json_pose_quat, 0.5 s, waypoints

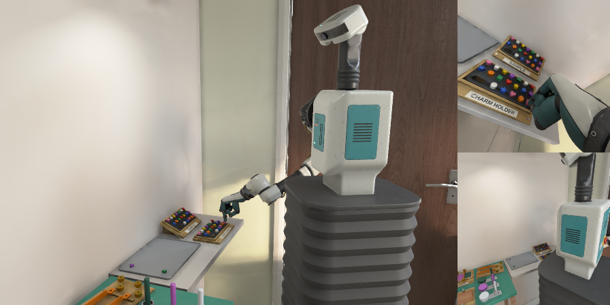R 306 -439 862, 22 -2 -97, 86 -47 20, 0, tips 21 44 80, 17 46 124, 6 44 75, -10 40 66, -22 39 59. Base. Camera 451 1014 1445, -11 -98 -19, -99 11 0
{"arm": {"position": [0.306, -0.439, 0.862], "rotation": [0.065, 0.853, 0.510, 0.093], "gripper": 0.000, "thumb": [0.021, 0.044, 0.080], "index": [0.017, 0.046, 0.124], "middle": [0.006, 0.044, 0.075], "ring": [-0.010, 0.040, 0.066], "little": [-0.022, 0.039, 0.059]}, "base": [0.000, 0.000, 0.000]}

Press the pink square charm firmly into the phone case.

{"arm": {"position": [0.308, -0.442, 0.859], "rotation": [0.066, 0.852, 0.511, 0.095], "index": [0.016, 0.049, 0.125], "ring": [-0.010, 0.040, 0.067]}}
